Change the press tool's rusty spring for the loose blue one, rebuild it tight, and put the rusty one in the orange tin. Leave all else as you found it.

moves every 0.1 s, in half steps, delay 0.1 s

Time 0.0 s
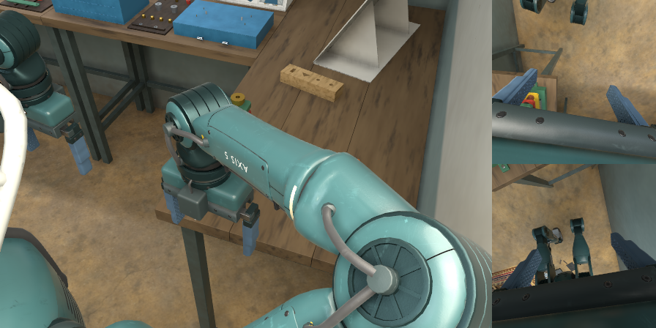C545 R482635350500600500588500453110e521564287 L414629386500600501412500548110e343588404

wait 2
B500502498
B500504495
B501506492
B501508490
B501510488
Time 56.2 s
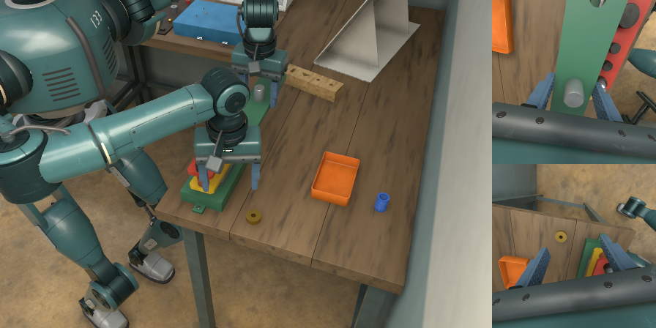C545 R485657399500600500400500500080e420606362 L505656460500600500407500537058e496602536

R482494603498526501500 L569556554
R483494605498526501500 L556572544
R483494605500526500500 L540584532
R483494601502524499500 L524588521
R484494595500522500500 L511582510
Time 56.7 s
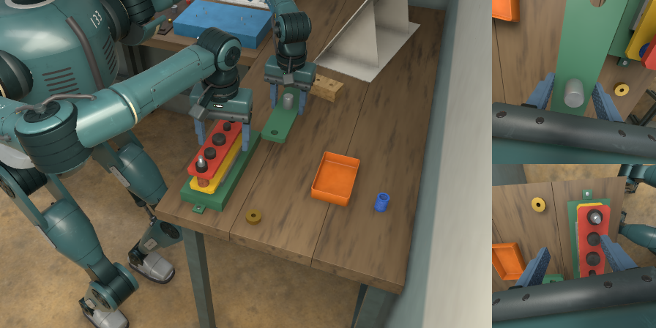C545 R481656427500600500403500523080e428603374 L520676472500600500407500536058e495611542

R487494573500518500500 L503564501e507520489
R490496546500512500500 L499542498e506510490
R494498522 L498520497e503504494
R496498509 L496514498500500500522e503502494
L499506498
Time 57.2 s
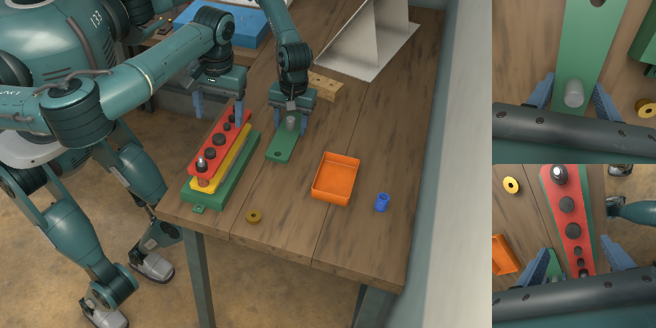C545 R478655441500600500406500534080e432602381 L521691473501600500407500536058e496614540

hold
hold
hold
R500500500500502500500
L498502501
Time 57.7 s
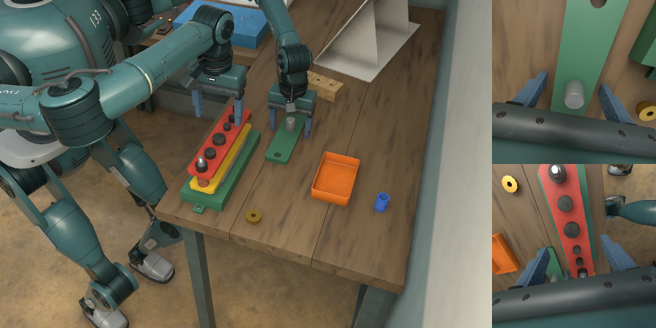C545 R478655441500600500406500534080e432602381 L521691473501600500407501536080e496614540

hold
hold
R500510500
R502524499
R502546499
R503560498
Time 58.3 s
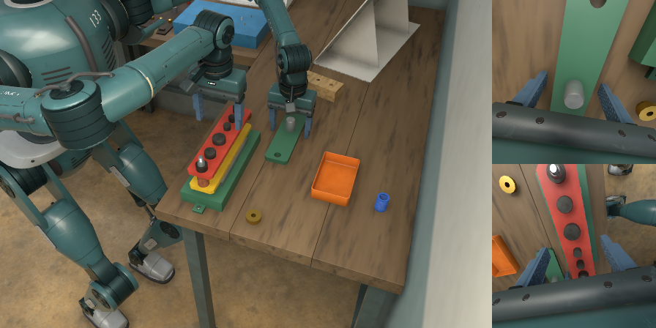C545 R478660441500600500406500535080e432604381 L521691473501600500407501536080e496614540

R501566497
R501560497
R502546499
R502528499
R500512500
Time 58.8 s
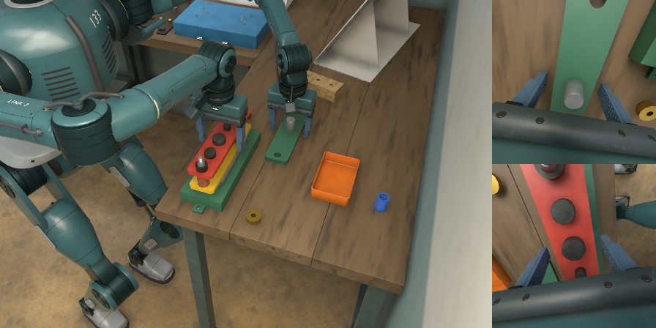C545 R479673441500600500406500534080e433611380 L521691473501600500407501536080e496614540

hold
hold
R500500500500500500466
hold
hold
hold
